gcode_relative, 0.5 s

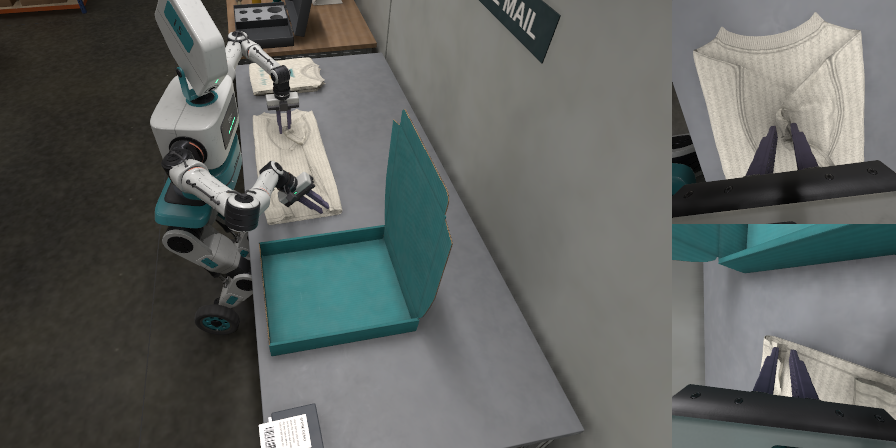R 462 -122 29, 62 18 -77, -74 -19 -64, 20. L 267 331 29, -1 0 -100, 97 25 -1, 26. Base. Camera 557 -1228 1181, -3 67 -75, 100 5 1

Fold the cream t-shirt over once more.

T1 G91 G1 X-22.7 Y-7.2 Z1.2 A-2.1 B5.9 C-0.1 S20.2
T2 G91 G1 X-34.4 Y-15.4 Z1.0 A-2.6 B8.5 C-0.2 S25.6
